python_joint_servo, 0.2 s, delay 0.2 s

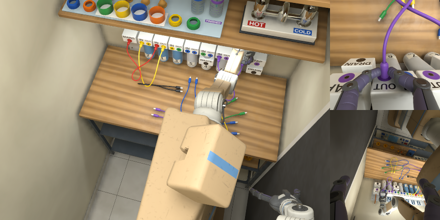R joints 119 12 -81 100 -66 32 5, 297 38 536, -10 47 -87, -98 -21 0, 126, tips 0 -74 146, 0 74 147. L joints 13 43 75 57 -21 -98 -60, 148 773 207, 0 6 -100, -100 2 0, 8, tips 0 12 145, 0 -13 146. Torso joints 752. Base. Camera 40 -230 1622, -15 41 -90, 97 23 -6
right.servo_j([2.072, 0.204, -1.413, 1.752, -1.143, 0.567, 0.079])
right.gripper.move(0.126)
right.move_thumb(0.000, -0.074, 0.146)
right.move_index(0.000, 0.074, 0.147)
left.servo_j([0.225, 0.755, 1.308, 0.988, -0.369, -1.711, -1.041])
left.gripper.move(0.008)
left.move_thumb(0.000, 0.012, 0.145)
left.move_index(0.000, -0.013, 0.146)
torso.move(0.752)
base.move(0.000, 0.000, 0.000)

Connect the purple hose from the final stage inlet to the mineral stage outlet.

left.servo_j([0.225, 0.779, 1.344, 0.948, -0.528, -1.703, -0.911])
left.gripper.move(0.006)
left.move_thumb(0.000, 0.013, 0.145)
left.move_index(0.000, -0.014, 0.146)
